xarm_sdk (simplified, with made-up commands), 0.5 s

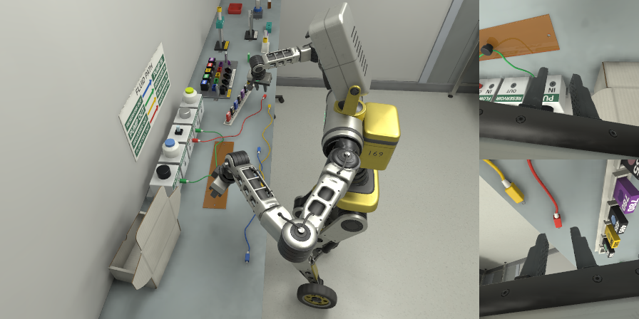R 422 -459 89, -4 -42 -91, 99 -10 1, 32. L 434 271 159, 40 -13 -91, 29 96 0, 32. Base. Camera 168 928 1047, 18 -66 -72, -97 -24 -3
right.set_servo_cartesian([422.0, -459.3, 88.6, 179.7, 25.0, 84.0])
right.set_gripper_position(245)
left.set_servo_cartesian([433.7, 271.3, 158.7, -179.8, 25.0, 163.2])
left.set_gripper_position(245)
base.move(0.0, 0.0, 0.0)

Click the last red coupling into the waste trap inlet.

right.set_servo_cartesian([419.1, -468.9, 78.4, 179.8, 24.8, 81.8])
right.set_gripper_position(160)
left.set_servo_cartesian([433.7, 271.5, 158.6, -179.8, 25.0, 163.2])
base.move(0.2, 0.1, 0.0)
